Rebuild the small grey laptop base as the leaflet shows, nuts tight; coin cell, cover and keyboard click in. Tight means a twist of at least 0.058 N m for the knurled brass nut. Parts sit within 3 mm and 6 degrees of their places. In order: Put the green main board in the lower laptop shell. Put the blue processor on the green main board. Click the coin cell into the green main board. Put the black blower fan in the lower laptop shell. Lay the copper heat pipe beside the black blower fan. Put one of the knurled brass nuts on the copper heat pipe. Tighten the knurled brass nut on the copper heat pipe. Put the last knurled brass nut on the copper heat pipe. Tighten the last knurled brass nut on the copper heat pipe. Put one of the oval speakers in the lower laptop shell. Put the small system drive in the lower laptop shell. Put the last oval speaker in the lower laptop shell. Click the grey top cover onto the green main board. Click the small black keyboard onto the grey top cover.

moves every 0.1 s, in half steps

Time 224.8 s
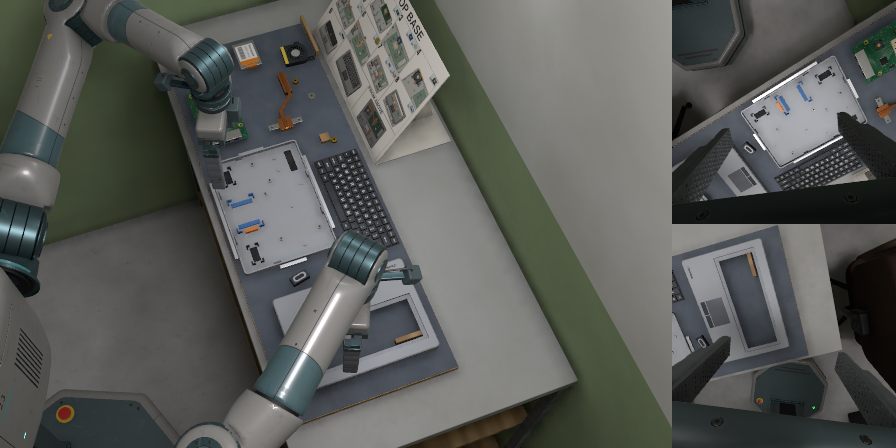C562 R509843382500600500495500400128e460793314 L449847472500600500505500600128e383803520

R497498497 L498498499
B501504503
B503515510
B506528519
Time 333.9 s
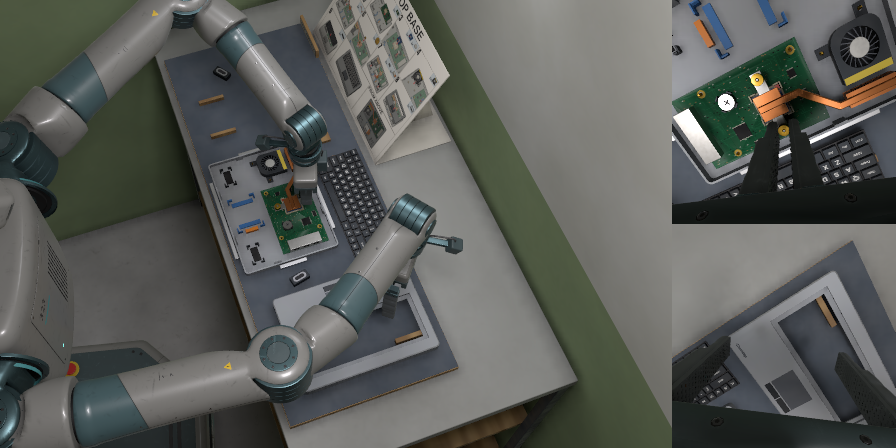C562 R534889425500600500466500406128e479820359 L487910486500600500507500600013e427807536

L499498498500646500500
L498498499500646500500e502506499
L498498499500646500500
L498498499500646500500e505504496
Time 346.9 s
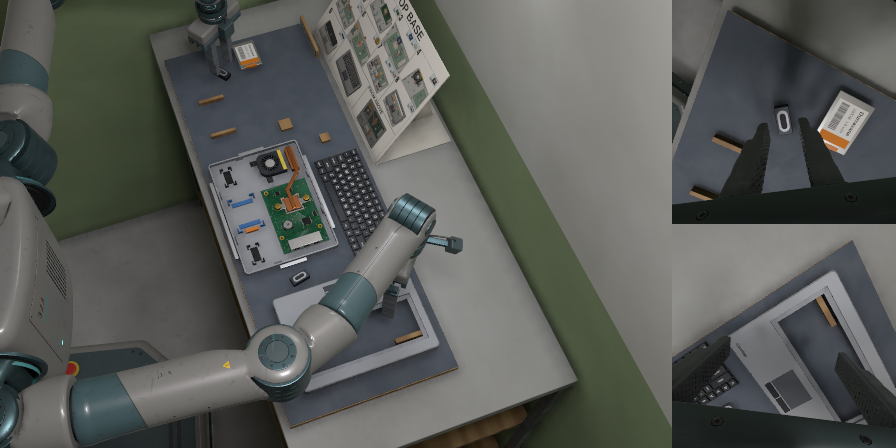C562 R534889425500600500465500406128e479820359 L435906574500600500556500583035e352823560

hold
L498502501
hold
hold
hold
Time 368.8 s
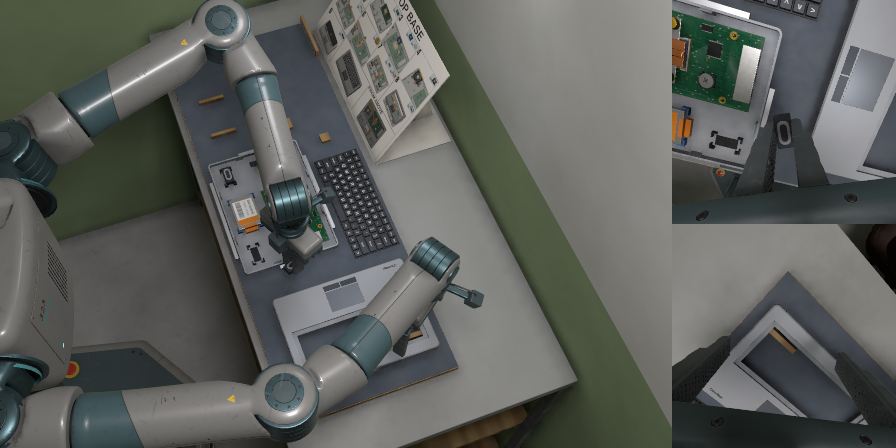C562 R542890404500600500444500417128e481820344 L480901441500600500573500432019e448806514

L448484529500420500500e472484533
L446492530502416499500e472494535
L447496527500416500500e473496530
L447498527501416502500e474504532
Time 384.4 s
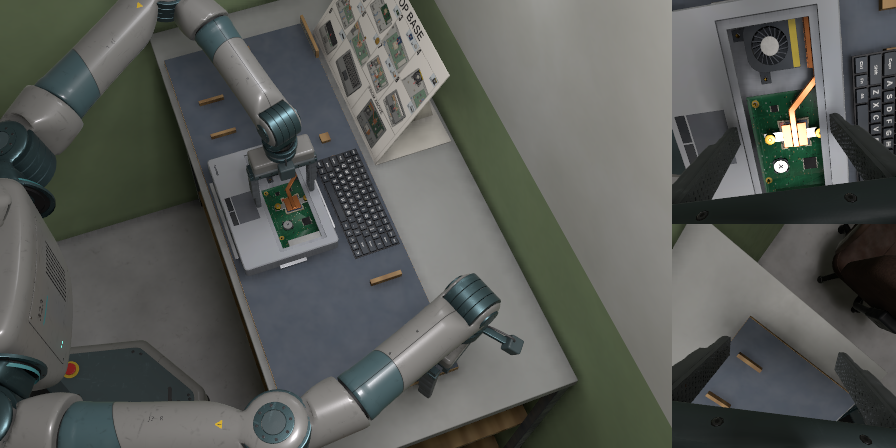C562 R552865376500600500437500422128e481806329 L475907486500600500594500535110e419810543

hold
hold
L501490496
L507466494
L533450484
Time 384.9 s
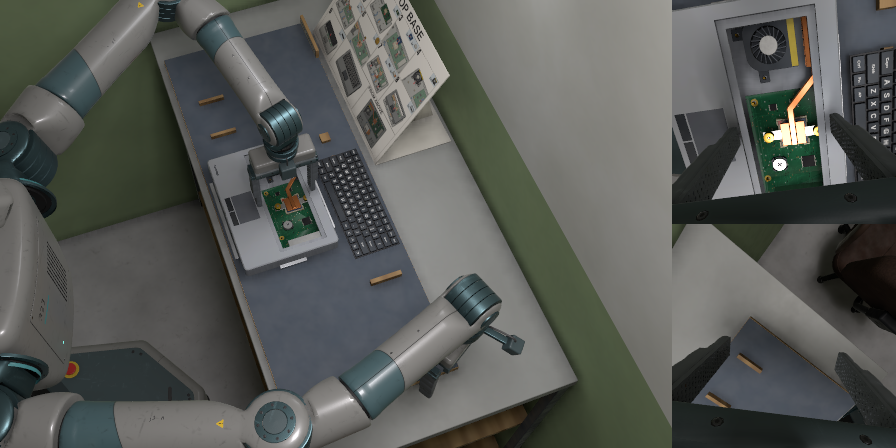C562 R553865376500600500437500423128e481807329 L476905485500600500594500535110e419809542

L562446476502500499500e549470461
L586462467e575476441
L604478464504498501503
L614490462
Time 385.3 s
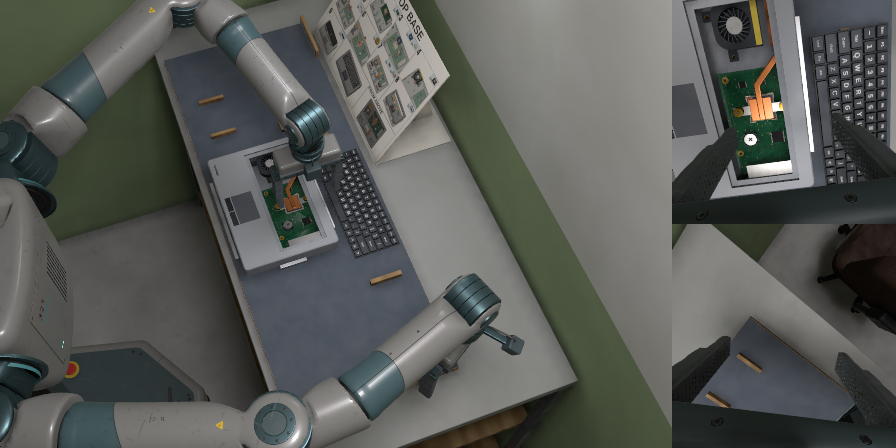C562 R552865375500600500437500422128e481806329 L490899480499600501594500535113e428805535

L618496460504498501500
L616500461
L612502462e583516410
L600510465502498499500e573518413
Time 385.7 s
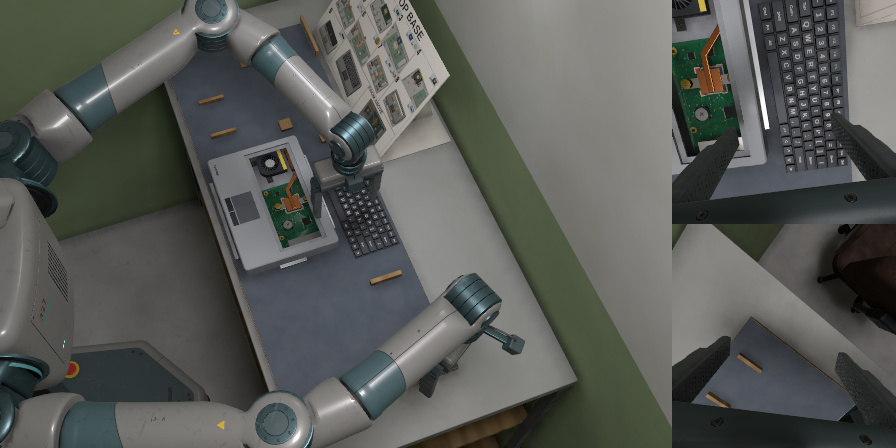C562 R552865376500600500437500422128e481806329 L510899474498600503593501536113e442807522

L584520472
L555528480
L530530489
L512520497
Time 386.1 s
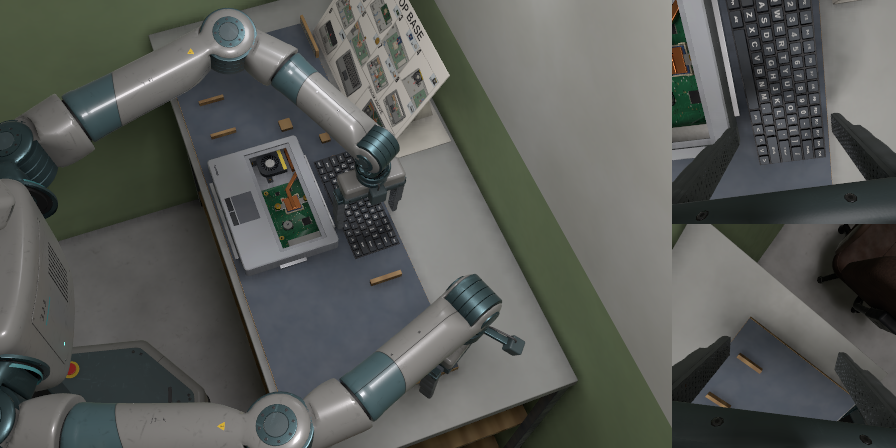C562 R553865375500600500437500422128e481806329 L519904471498600503593501536113e450810512

hold
L499502498501500498500
L498500499
hold
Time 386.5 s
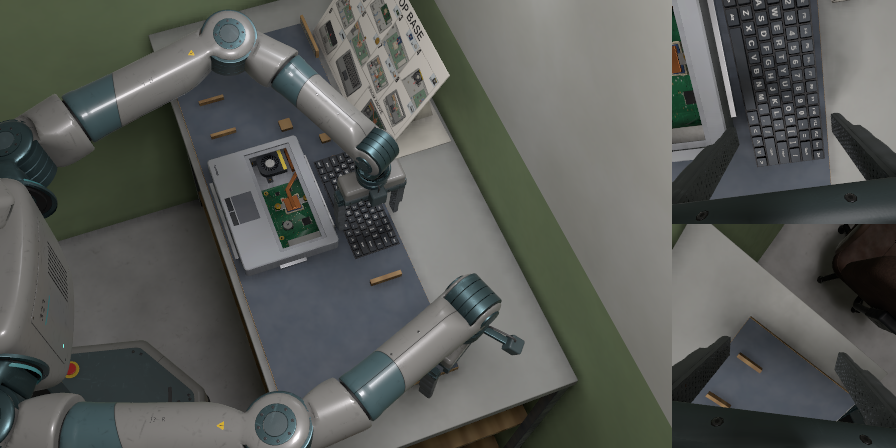C562 R552865375500600500437500422128e481806329 L519905471499600504593500536113e450811511

hold
hold
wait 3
L498510501
L498524501
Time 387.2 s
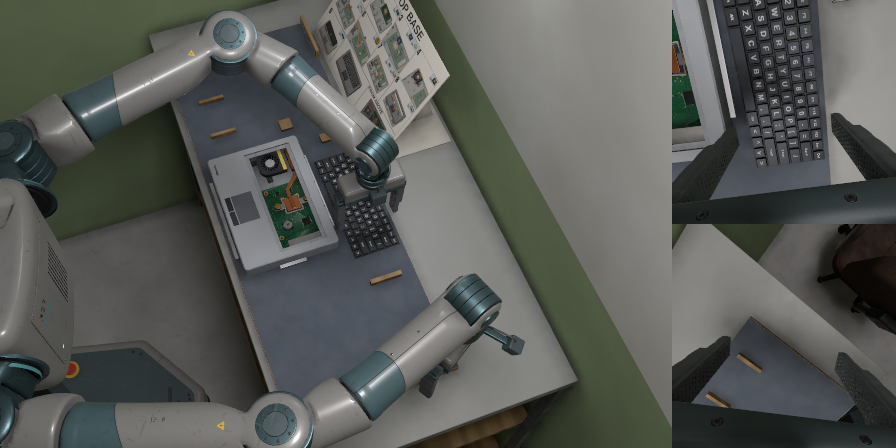C562 R552865375500600500437500422128e481806329 L519906471499600504593500536113e450811511

L498538501
L498542501499500498500
L498538501
L498530499
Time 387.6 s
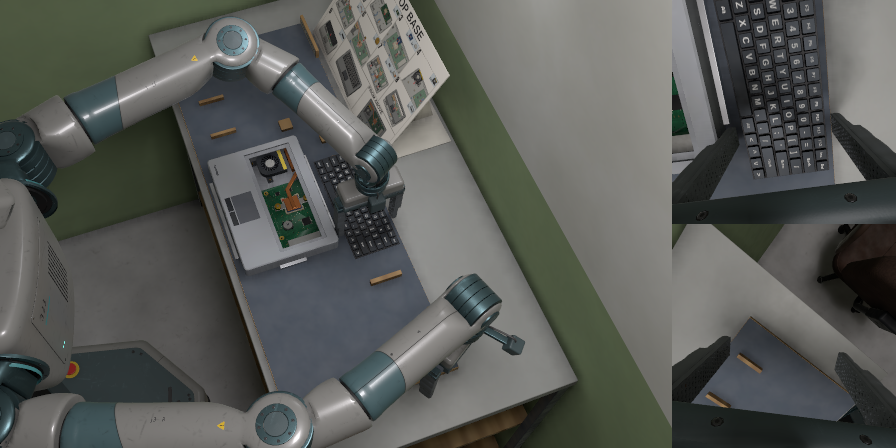C562 R552865376500600500437500422128e481806329 L519913472499600503593500536113e451816511

L498516499
hold
hold
L498498499500500500460
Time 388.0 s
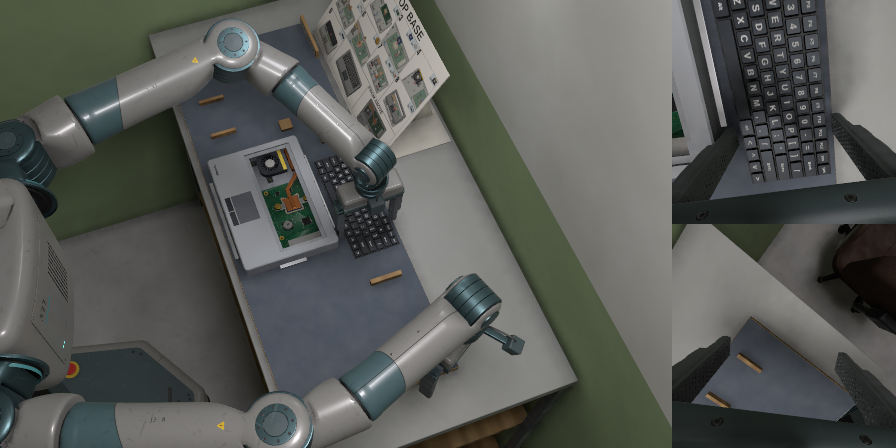C562 R552865376500600500437500422128e481806329 L519914472499600503593499536113e451817511

L498498499500500500460
L498498499500500500460
L498498499500500500490
L498498499500500500490
L498498499500500500490
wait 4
L498476499
L498452499e499476498
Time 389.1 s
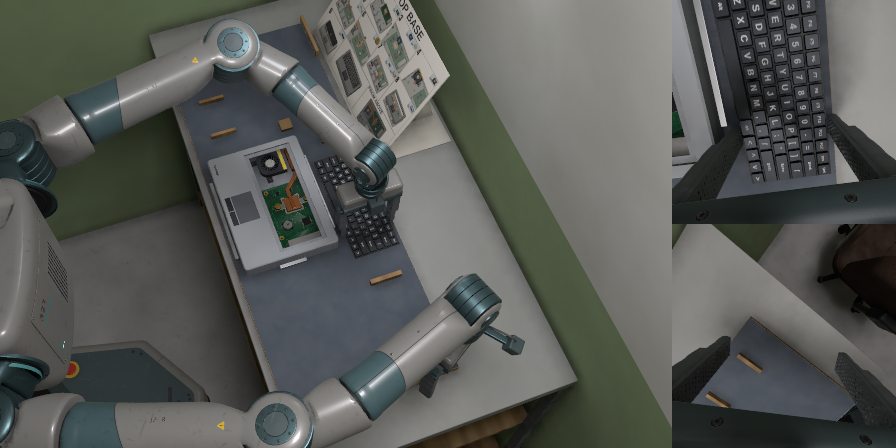C562 R552865376500600500437500422128e481806329 L519914472499600503593499536103e451817511

L494424500e495460504
L481412499e487452512
L446422499498502501500e474456532
L408444499e453458555
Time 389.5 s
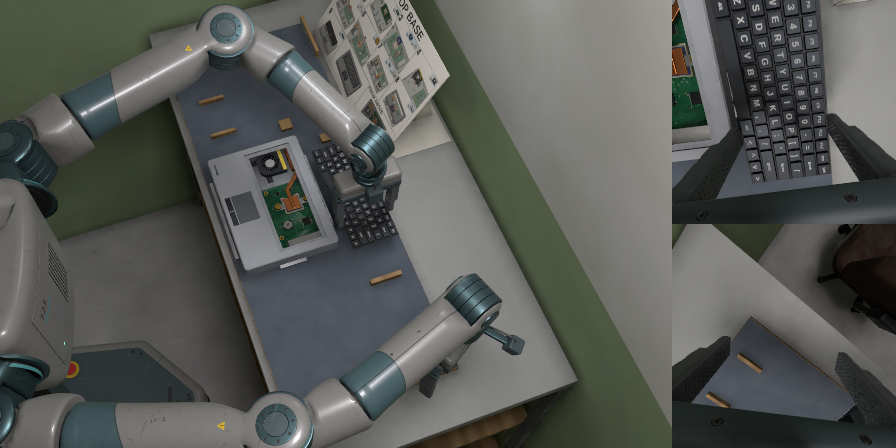C562 R552865375500600500437500422128e481806329 L517901472500600503593499536103e448809514

L377470499496502501500e441470569
L363486499
L360496498496502501500
L365504499
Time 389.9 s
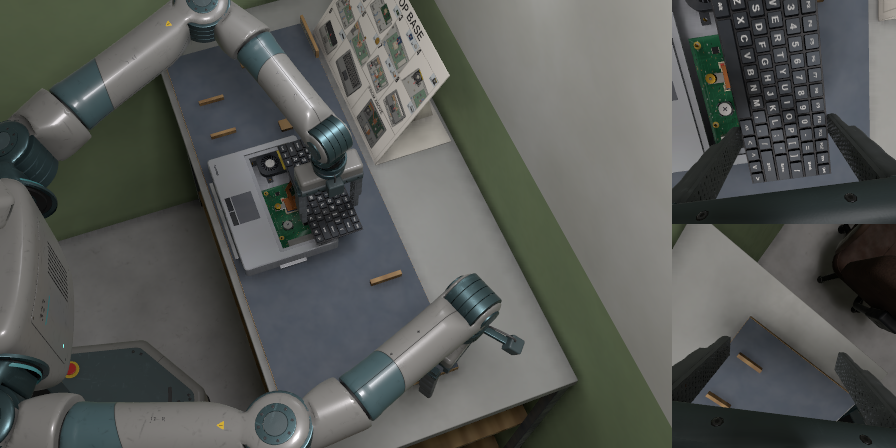C562 R552865376500600500437500422128e481806329 L496898472501600501594499535103e437804527

L387516499497502503500
L416526497e471512529
L449530498e487514514
L476528496e501510502
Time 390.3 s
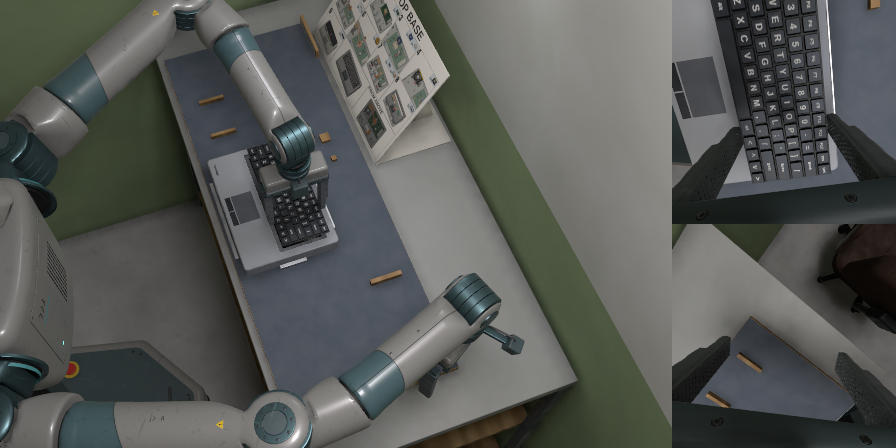C562 R552865376500600500437500422128e481806329 L481901472500600500594500534103e430806534

hold
L497508497
L498500499
hold
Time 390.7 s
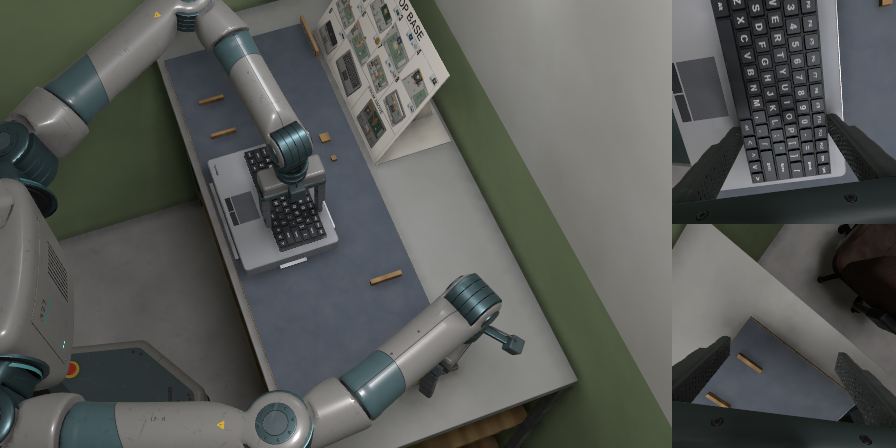C562 R552865376500600500437500422128e481806329 L480904471499600499594501535103e430807534

hold
hold
L498498499501500498500
L498500499
L498502499
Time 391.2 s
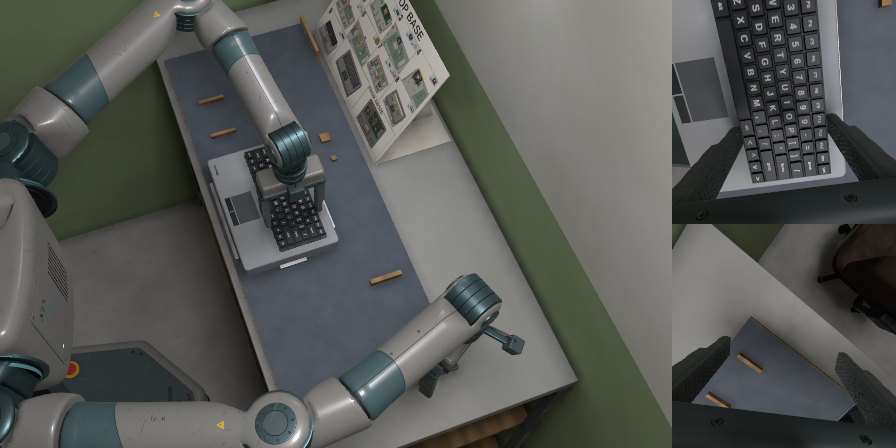C562 R552865376500600500437500422128e481806329 L480904472500600500594500534103e430807534

L497504497501500498500
L497506497
L499508496
L499508498
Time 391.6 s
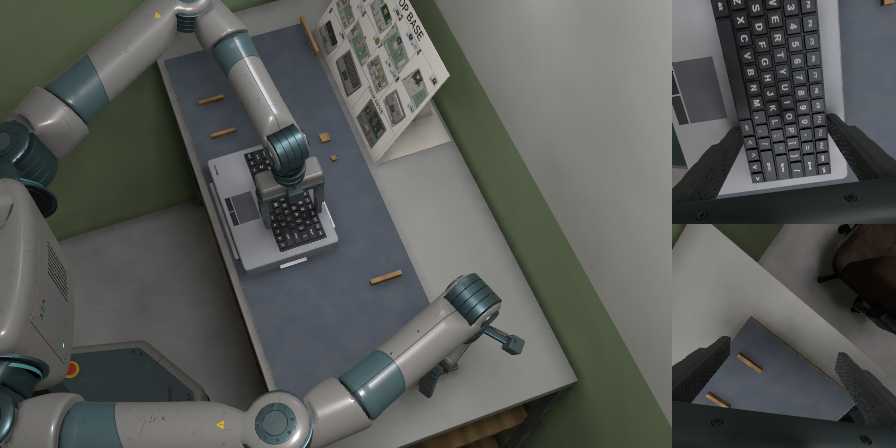C562 R552865376500600500437500422128e481806329 L480906471501600500594499535103e430807534

L499506498
hold
hold
L498498499
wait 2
L498500499500500500510
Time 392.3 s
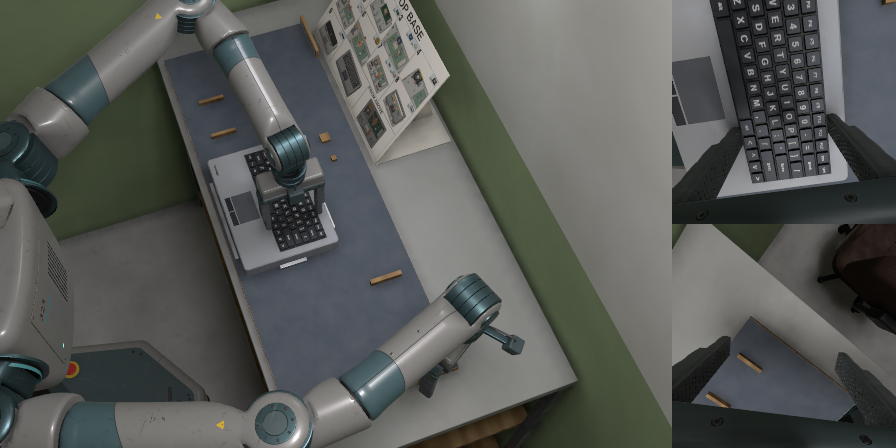C562 R552865376500600500437500422128e481806329 L480907471501600500594499534103e430808534

L498500499500500500507
hold
hold
hold
hold
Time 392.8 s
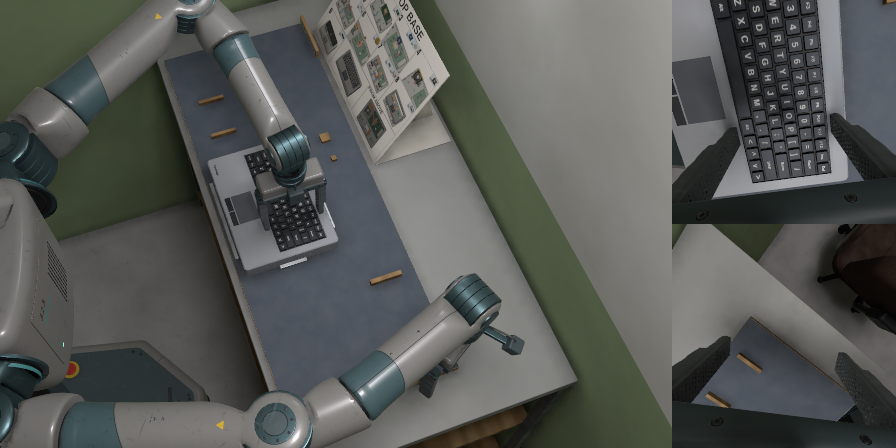C562 R552865376500600500437500422128e481806329 L480907471501600500594499535110e430808534

L497488503
L494480510
L489478526
L483486542502500499478
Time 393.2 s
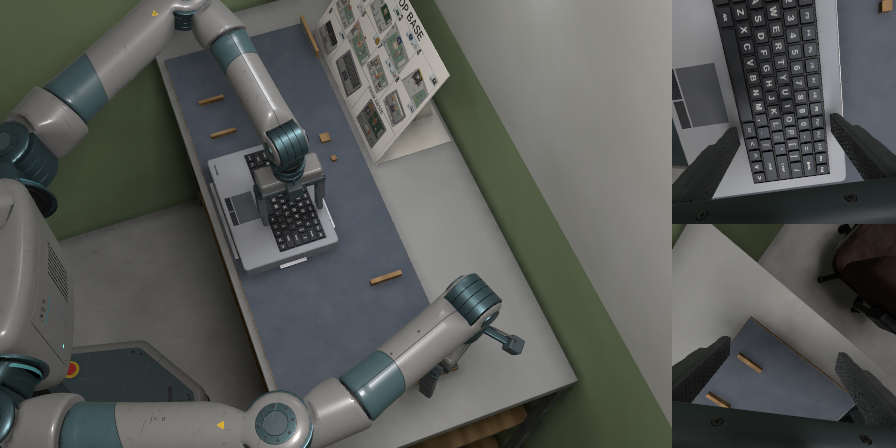C562 R552865376500600500437500422128e481806329 L479905473501600500594499534110e428807535

L476492555
L475498559501500502470
L479504552
L484510538
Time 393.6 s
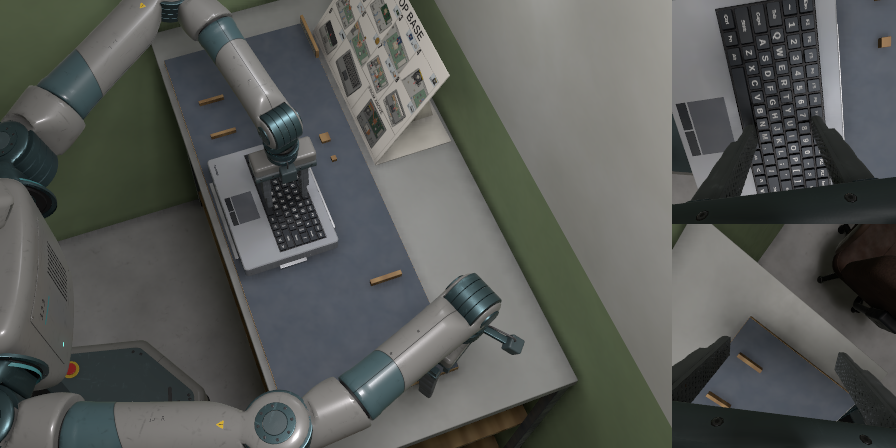C562 R552865376500600500437500422128e481806329 L476904483500600500594500534066e420808541

L490512522
L494514508e502502499
L496514501
L498514499
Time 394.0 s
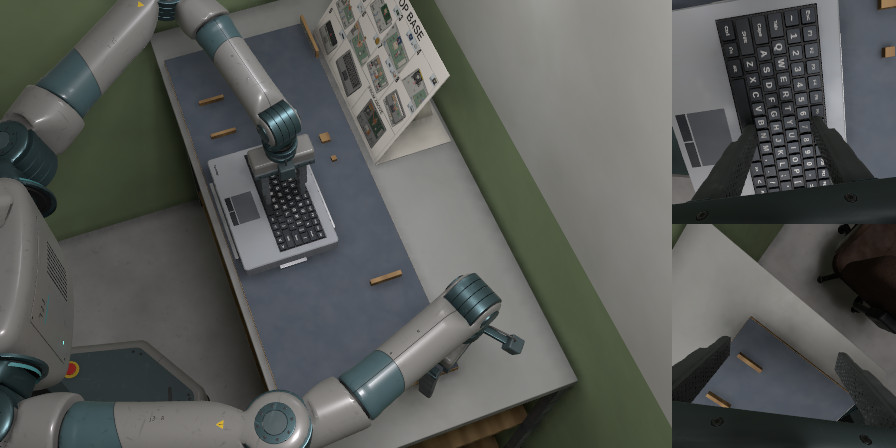C562 R552865376500600500437500422128e481806329 L475906485500600500594500535066e419809542

L498518499
L498522499
hold
hold
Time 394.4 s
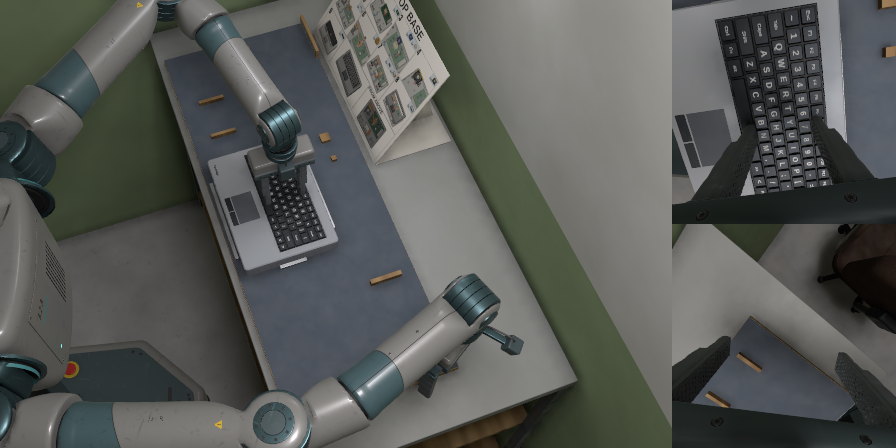C562 R552865375500600500437500422128e481806329 L475906485500600500594500534066e419809542

hold
L498490499
L494456500502498499511
L483418507
L465390514500500500522
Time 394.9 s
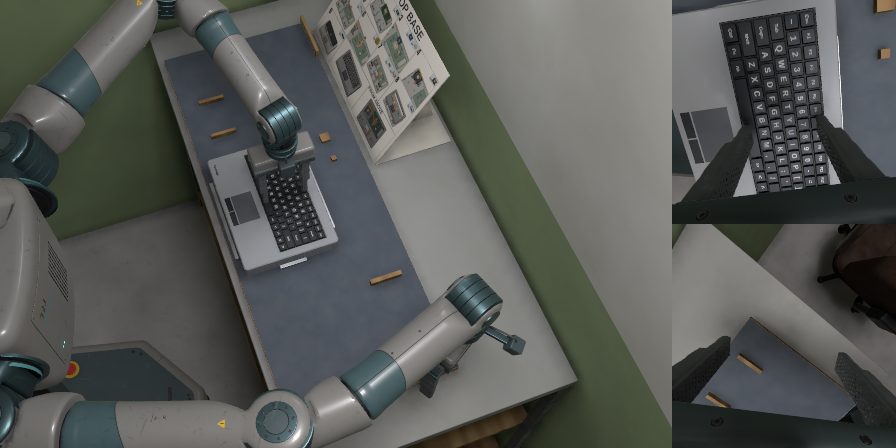C562 R553865376500600500437500422128e481806329 L475904486500600500594500535077e417807543

L439388528500500500500e430462532
L421400537500500500508e413470539
L416418542e409480538
L422434541
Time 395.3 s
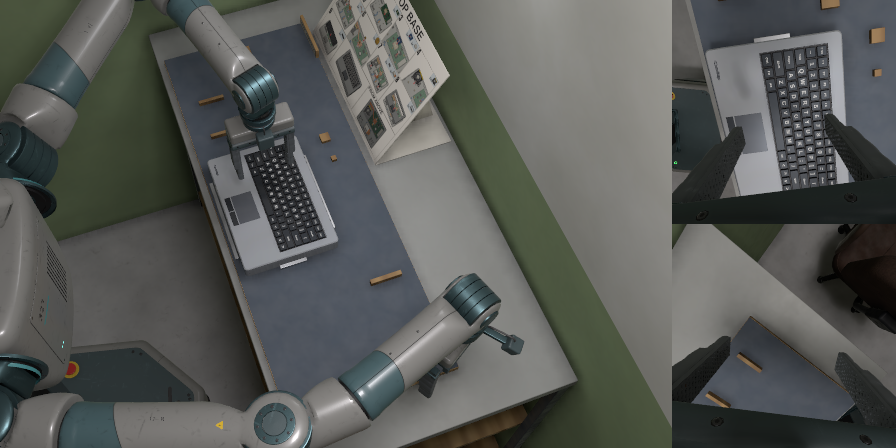C562 R552865376500600500437500422128e481806329 L463885491501600500594499535097e403801550

L438450532
L454462521
L472478510
L487488504501500502503
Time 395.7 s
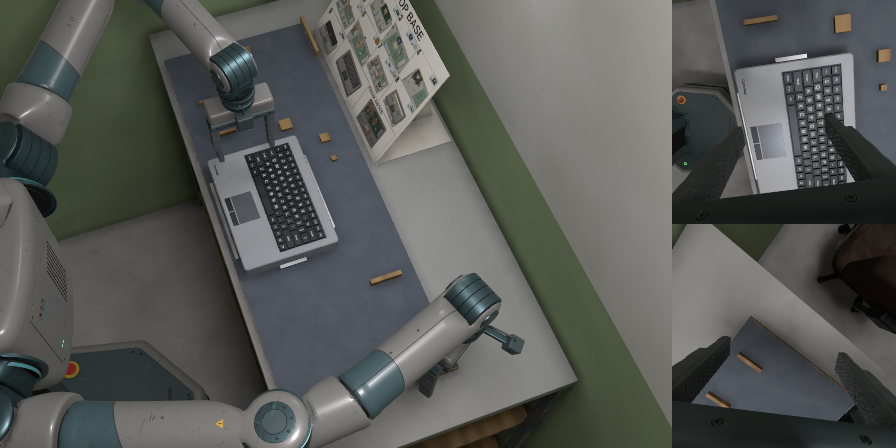C562 R552865376500600500437500422128e481806329 L455878496501600500594499535097e393802553

hold
hold
hold
L497498497
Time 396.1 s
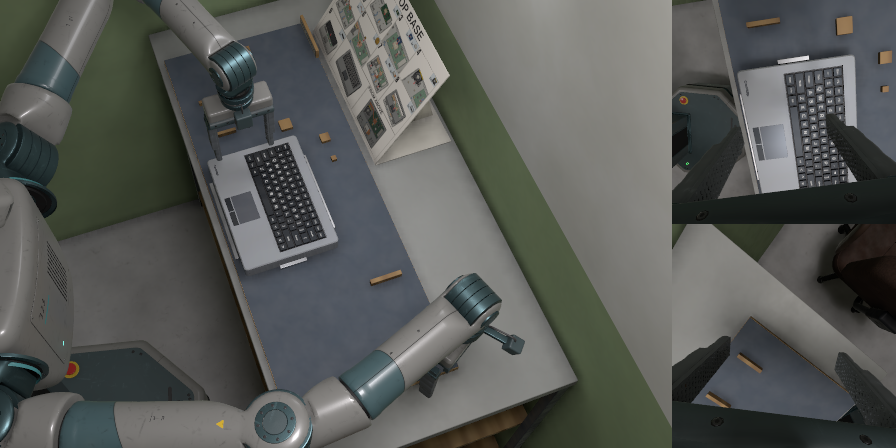C562 R552865376500600500437500422128e481806329 L455877496500600500594500535100e392802554

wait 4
L499498496
hold
hold
hold
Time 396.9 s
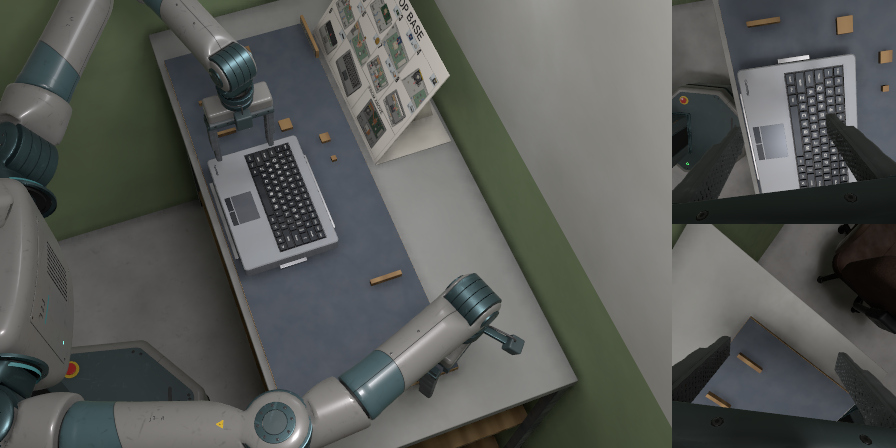C562 R552865376500600500437500422128e481806329 L455878496500600500594500535100e393802553

hold
hold
hold
hold
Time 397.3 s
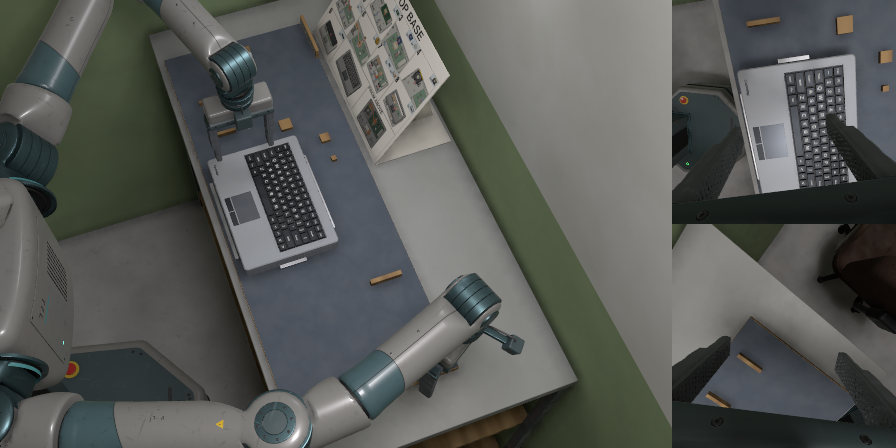C562 R552865376500600500437500422128e481806329 L455878496500600500594500535100e393802553

hold
hold
hold
hold
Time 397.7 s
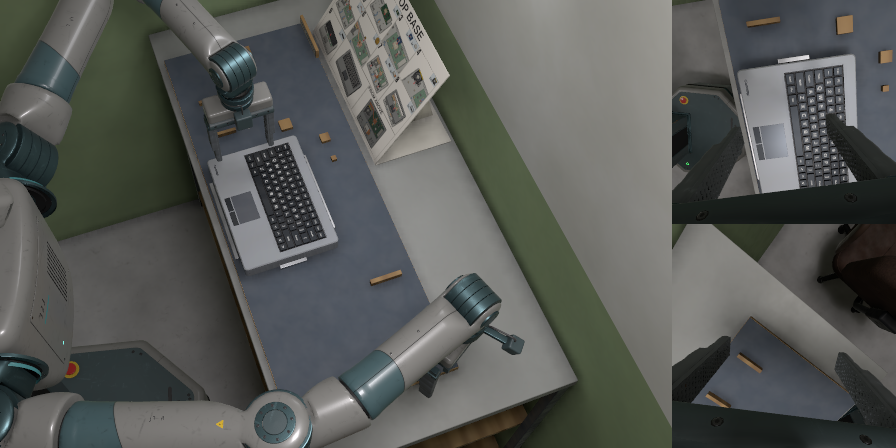C562 R552865376500600500437500422128e481806329 L455878496500600500594500535100e393802553

done
